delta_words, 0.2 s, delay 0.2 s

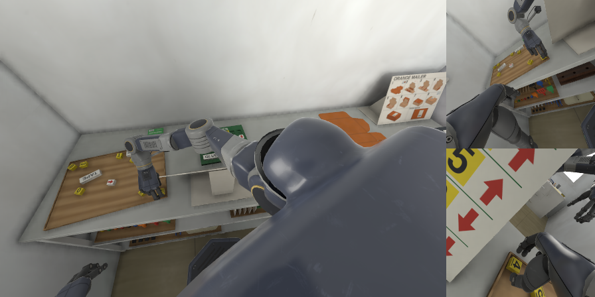R -292 661 274, 0 100 -1, 32 -1 -95, 42, tips 15 18 124, 24 76 126, 6 76 125, -10 40 66, -21 39 60. L -324 552 -59, 0 100 0, 46 0 -89, 96, tips 15 12 123, 21 -106 124, 4 -106 125, -13 -107 122, -28 -104 102. Base. Head -47 52. Camera 705, 0 79 61, 100 0 0

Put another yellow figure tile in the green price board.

R left 2 down 15 near 1 tipaway 0 close 21t500512499i500490500m500490500r500500499l500500500 L right 0 B500500500 E500500
